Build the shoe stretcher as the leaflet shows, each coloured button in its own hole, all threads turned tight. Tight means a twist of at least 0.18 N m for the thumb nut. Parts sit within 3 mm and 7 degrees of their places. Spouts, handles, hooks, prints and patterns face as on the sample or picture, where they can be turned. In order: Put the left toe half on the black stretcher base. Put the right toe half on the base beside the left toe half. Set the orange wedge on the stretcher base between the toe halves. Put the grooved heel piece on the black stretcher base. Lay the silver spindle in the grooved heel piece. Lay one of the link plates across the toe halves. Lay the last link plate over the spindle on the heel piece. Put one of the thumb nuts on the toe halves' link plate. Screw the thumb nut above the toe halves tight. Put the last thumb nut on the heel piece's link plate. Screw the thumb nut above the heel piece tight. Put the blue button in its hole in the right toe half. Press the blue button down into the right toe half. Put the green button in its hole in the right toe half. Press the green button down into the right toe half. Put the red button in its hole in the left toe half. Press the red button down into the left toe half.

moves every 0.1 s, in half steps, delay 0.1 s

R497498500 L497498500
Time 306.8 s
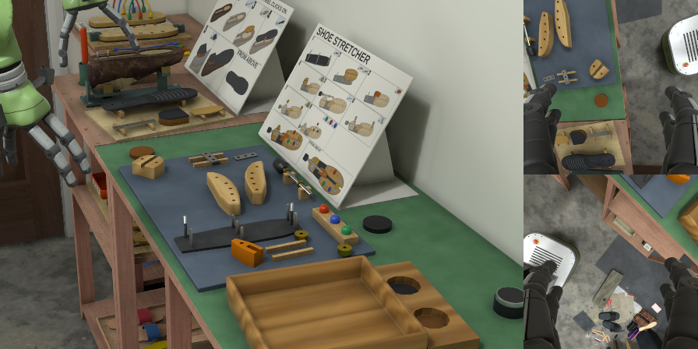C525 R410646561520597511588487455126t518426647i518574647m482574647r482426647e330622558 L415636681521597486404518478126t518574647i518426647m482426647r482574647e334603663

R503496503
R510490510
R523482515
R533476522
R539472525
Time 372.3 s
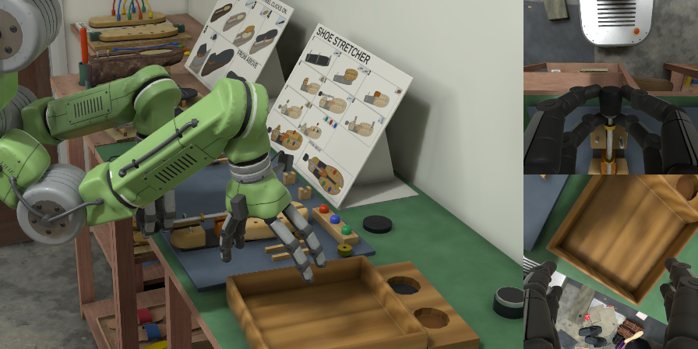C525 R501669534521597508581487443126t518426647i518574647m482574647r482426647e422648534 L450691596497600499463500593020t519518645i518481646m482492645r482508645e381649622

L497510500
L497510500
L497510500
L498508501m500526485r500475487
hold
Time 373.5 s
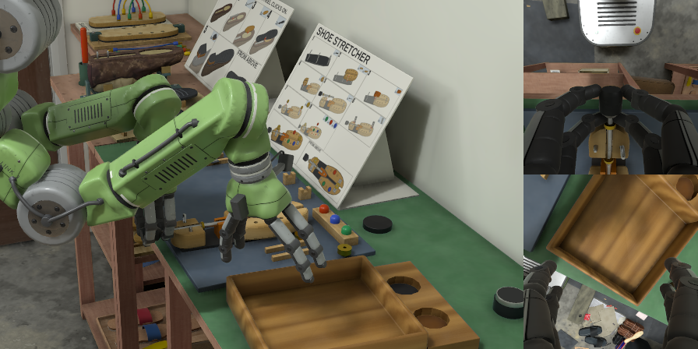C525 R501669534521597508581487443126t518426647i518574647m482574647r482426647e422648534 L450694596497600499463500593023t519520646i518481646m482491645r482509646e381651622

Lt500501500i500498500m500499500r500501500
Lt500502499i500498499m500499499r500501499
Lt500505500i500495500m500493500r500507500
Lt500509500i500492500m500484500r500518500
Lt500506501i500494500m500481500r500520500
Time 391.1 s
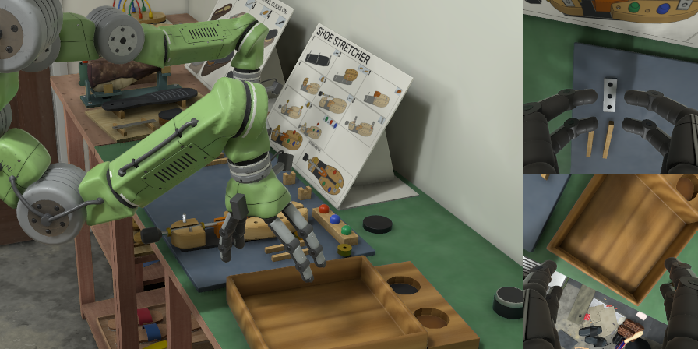C525 R501669534521597508581487443126t518426647i518574647m482574647r482426647e422648534 L490695700499600500549500413028t518522630i518478630m482478630r482522630e426620660

hold
L499498498502500499500
hold
hold
L499506498
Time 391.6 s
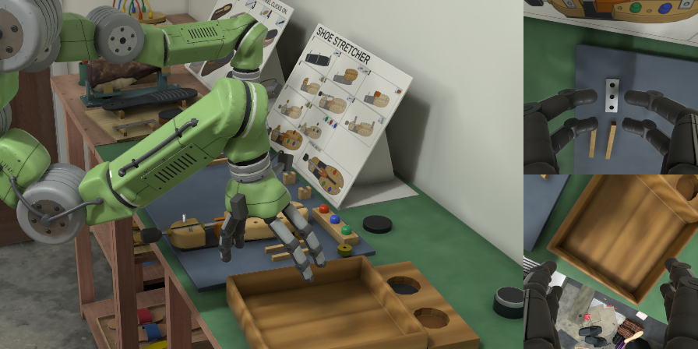C525 R501669534521597508581487443126t518426647i518574647m482574647r482426647e422648534 L490695700500600500549500413028t518522630i518478630m482478630r482522630e425621659

L499516498
L499526498
L499532498
L497528500
L497522500
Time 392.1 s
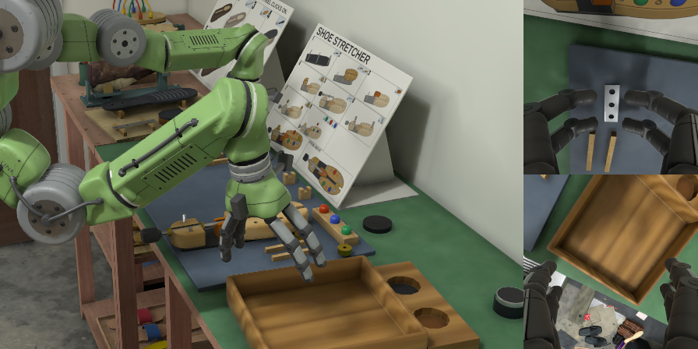C525 R501669534521597508581487443126t518426647i518574647m482574647r482426647e422648534 L490702700500600500549500413028t518522630i518478630m482478630r482522630e426623660

L496514498
hold
hold
hold
Lt500496500i500503500m500503500r500497500
Lt500495500i500509500m500509500r500495500
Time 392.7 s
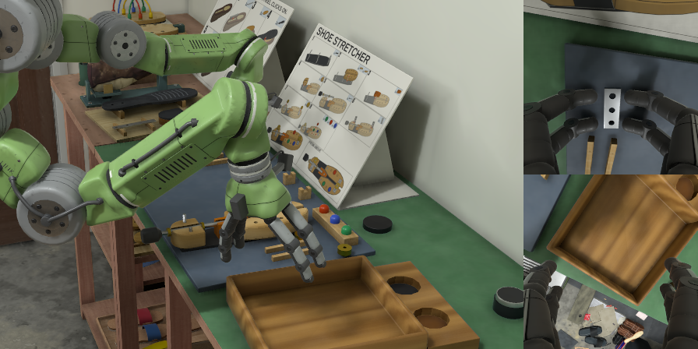C525 R501669534521597508581487443126t518426647i518574647m482574647r482426647e422648534 L490703700500600500549500413027t518521630i518478630m482478630r482522630e426623660

Lt500495500i500510500m500510500
Li500504500m500504500r500496500
Lt500498500i500504500m500504500r500496500
Lt500498500r500496500
Lt500500501r500498500
Lt500500499i500502499m500502499r500498499
Lt500499498i500505497m500505497r500495497
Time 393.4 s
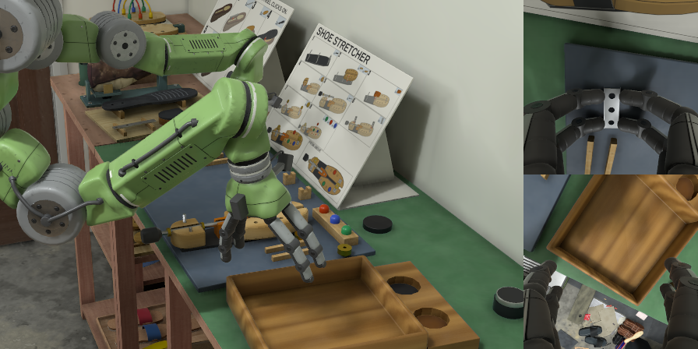C525 R501669534521597508581487443126t518426647i518574647m482574647r482426647e422648534 L490704700500600500549500413014t518516630i518486630m482486630r482516630e426623660

hold
Li500504498m500504498
Lt500499500
L499502498
hold
Lr500496499
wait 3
L497504500
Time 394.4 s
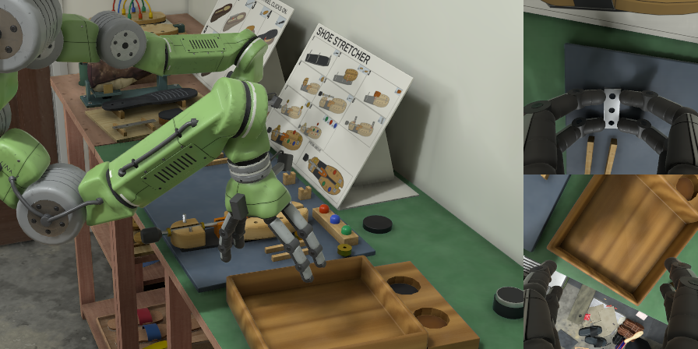C525 R501669534521597508581487443126t518426647i518574647m482574647r482426647e422648534 L490704700500600500549500413013t518516629i518487629m482487629r482516630e426623660

hold
L499498498
L497482497
L494466489500496500500
L490458469500486500500t500498499m500504498r500494497
R496498498 L482460440500476500500i500504499
L473470413500466500500
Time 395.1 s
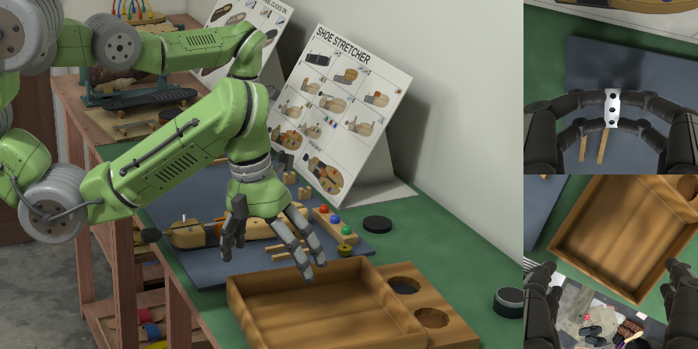C525 R501669534521597508581487443126t518426647i518574647m482574647r482426647e422648534 L489697696500600500555500416013t518516630i518487629m482487629r482516630e424624657

L469480396498458501500i500504498
L469486389498454501500
L470488388498452501500
L470488388498452501500
L469486386498452501500
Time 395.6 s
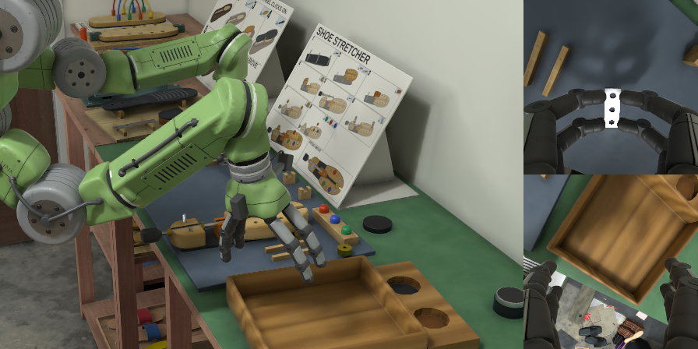C525 R501669534521597508581487443126t518426647i518574647m482574647r482426647e422648534 L481692665501600501585499448013t518516630i518487630m482487630r482516630e408633638

L467486387498452501500
L467486387498452501500
L469486386497452503500r500493496
L469486386497452503500
L469486386498452501500
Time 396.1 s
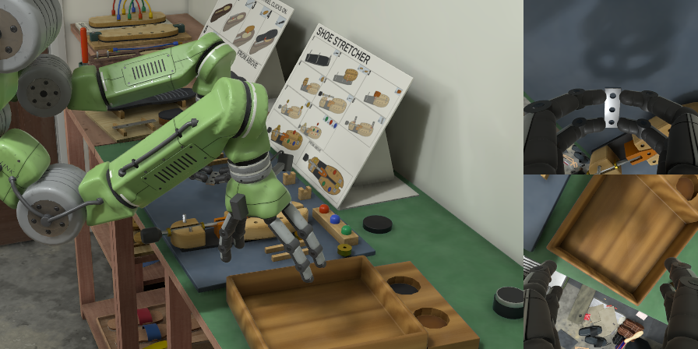C525 R501669534521597508581487443126t518426647i518574647m482574647r482426647e422648534 L473688635501600500599499489013t518516630i518487630m482487630r482516630e396637628

L469486389498452501500
L469486389498454501500
L471490395498456501500
L474494411498462501500
L480502431498472501500
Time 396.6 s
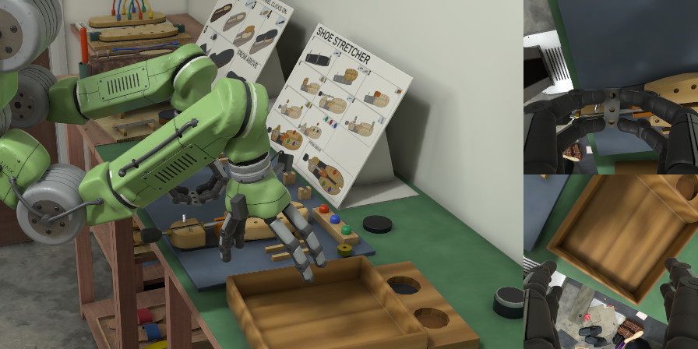C525 R501669534521597508581487443126t518426647i518574647m482574647r482426647e422648534 L465685607501600501596499529013t518516630i518487630m482487630r482516630e391640621

L488514460498484501500
L493520482498492501500
L496514495
hold
hold
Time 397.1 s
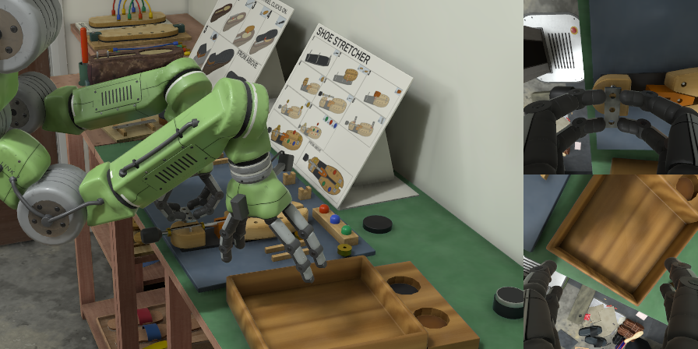C525 R501669534521597508581487443126t518426647i518574647m482574647r482426647e422648534 L464688601500600500593500537013t518516630i518487630m482487630r482516630e391642620

hold
L498502501499498498500
L500506500497498500500
L498508501497498500500
L498508501
L498506501
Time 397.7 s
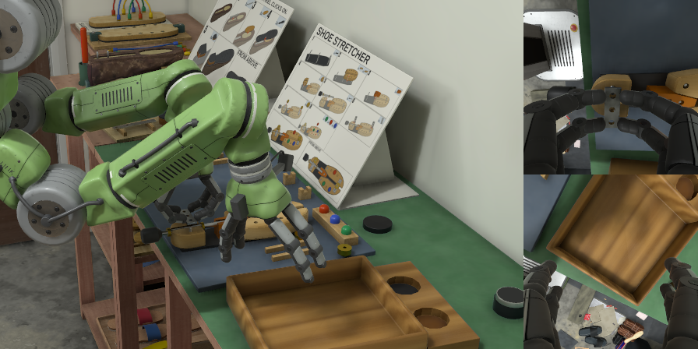C525 R501669534521597508581487443126t518426647i518574647m482574647r482426647e422648534 L464690601500600499592501538013t518516630i518487630m482487630r482516630e391643620

L497504500
L497506500
L497508500
L498508501
L498506501
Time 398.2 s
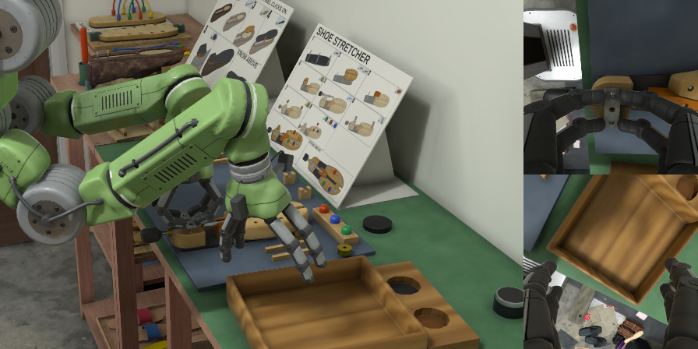C525 R501669534521597508581487443126t518426647i518574647m482574647r482426647e422648534 L464692601500600499592500538013t518516630i518487630m482487630r482516630e390644620

L498506501
L497508500
L497508500
L497508500
hold
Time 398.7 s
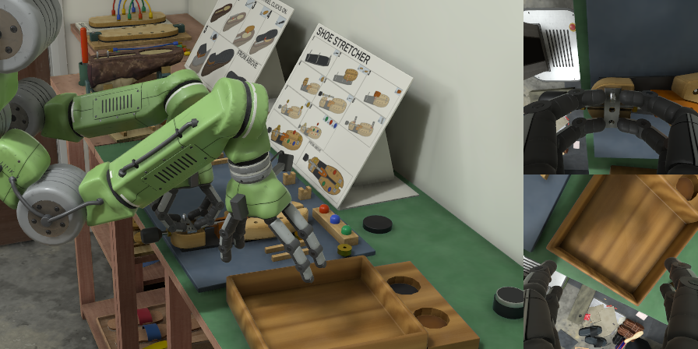C525 R501669534521597508581487443126t518426647i518574647m482574647r482426647e422648534 L464694601500600499592500538013t518516629i518487630m482487630r482516630e390645620

hold
R506502511498496501500t500501500i500499500m500499500r500501500
R513508523497490503500t500507500i500494500m500494500r500506500 Lt500499500i500502499m500502499r500497498
R523514538494482502500t500512500i500488500m500488500r500512500 Lt500501500i500499500m500499500r500501500
R533518553494476502500t500511500i500489500m500489500r500511500
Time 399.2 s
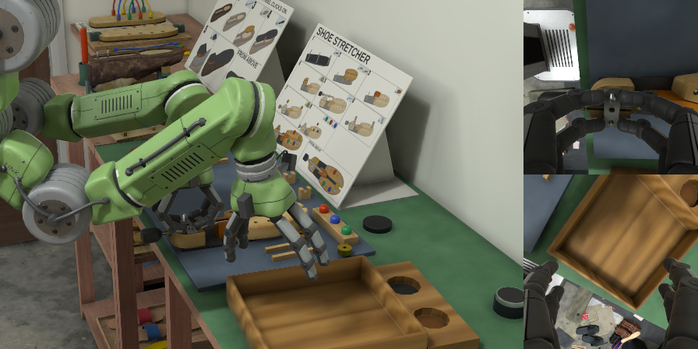C525 R504671538519598507585487449119t518433647i518567647m482567647r482432647e425648535 L464694601500600499592500538013t518516629i518487629m482487630r482516630e390645620

R543522571493470504500t500509499i500489499m500489499r500511499 Lt500502500i500498500m500498500r500502500
R551528582491464505500t500506500i500489500m500489500r500511500 L498498501t500503500i500497500m500497500r500503500
R556532591491460508500t500505500i500489500m500489500r500511500 L497484503t500505500i500495500m500495500r500505500
R559532594491460508500t500505500i500488500m500488500r500512500 L498466504500502500500t500504501i500493501m500494501
R560532596492458506500t500506500i500489500m500489500r500511500 L502450512503506497500m500495501r500503501
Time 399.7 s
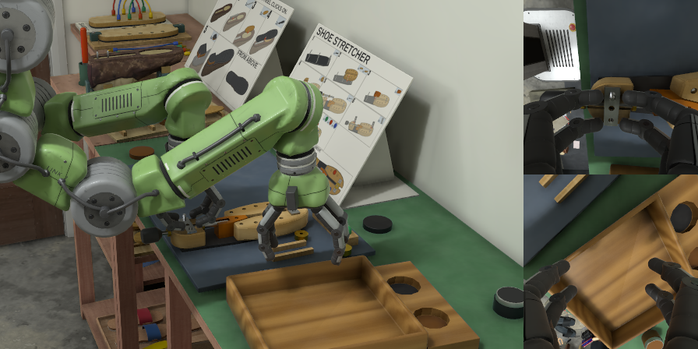C525 R518680560510599504598491480090t518444647i518550647m482550647r482450647e442647542 L464691602500600499593500538023t518521629i518482630m482482630r482520630e390644621

R558532597495458507500t500508500i500489500m500489500r500511500 L509442526506512495500m500496501r500502501
R555530592495460507500t500509500i500488500m500488500r500512500 L521452558514526489500
R553528584495462507500t500509500i500488500m500488500r500512500 L533470584521540485500
R545524571497468505500t500509500i500488500m500488500r500512500 L539480602529546484500
R535518559500474503500t500509500i500488500m500488500r500512500 L543480610531550485500
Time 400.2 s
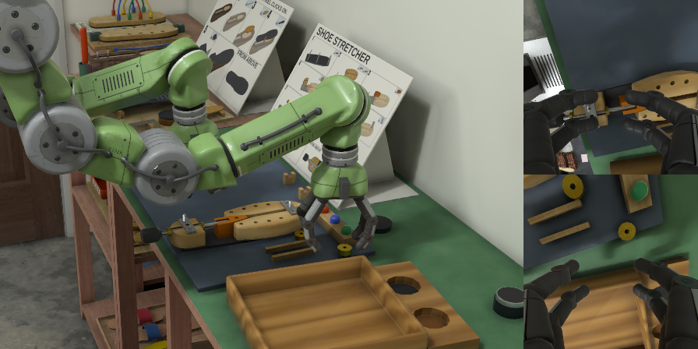C525 R533688583501600500599499515061t518457647i518534647m482534647r482466647e461639555 L471681619512599512599487510027t518522630i518479630m482478631r482522631e390639622

R523512541501482502500t500511500i500495500m500495500r500505500 L544478614535552487500
R513506523501488502500t500512500i500495500m500495500r500505500 L544478614538550487500
R505502509t500512500 L545478613542548489500
Rt500508498i500485496m500485496r500515496 L545480613542548491500
Rt500502500i500499500m500499500r500501500 L543480607542544494500
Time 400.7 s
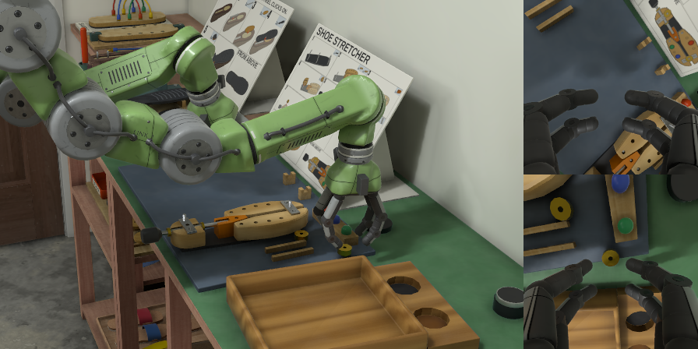C525 R537690589499600500597501525034t518473646i518524646m482524646r482476646e466635559 L485675650531589534590483460027t518522630i518479630m482478631r482522631e390640626

Rt500501500 L540482599542540497500
L533484584536534497500
L527488568530526496500
L518490547522518498500
L510494528514510499500
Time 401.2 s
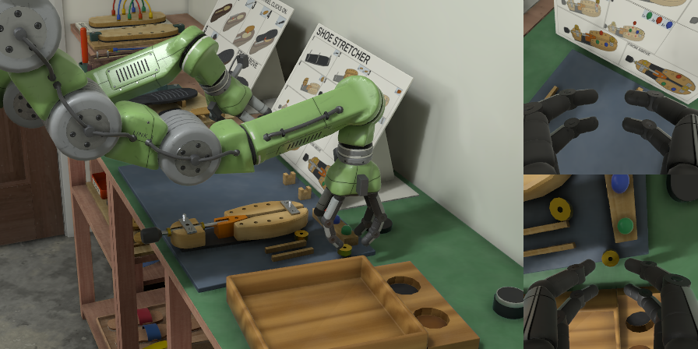C525 R537690589500600500597500525035t518474646i518525647m482525647r482475647e466636559 L493671671544576548575498434027t518522630i518479630m482478631r482522631e392642629

L506496513507504499500
hold
hold
hold
R499508498
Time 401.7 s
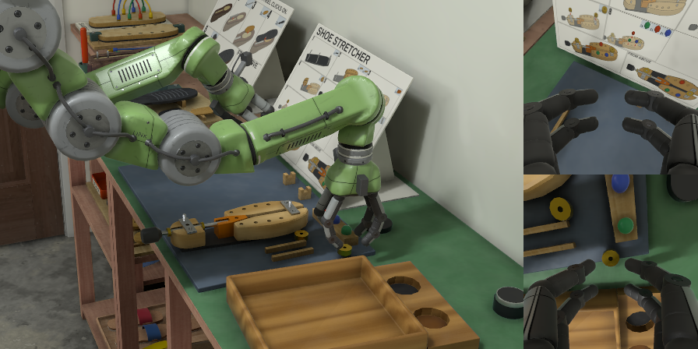C525 R537690589500600500597500525035t518474646i518525647m482525647r482475647e466636559 L495671673545575549574500433027t518522630i518479630m482478631r482522631e392642629

R499520498499498498500
R499528498
R499530498
R499526498
R499520498
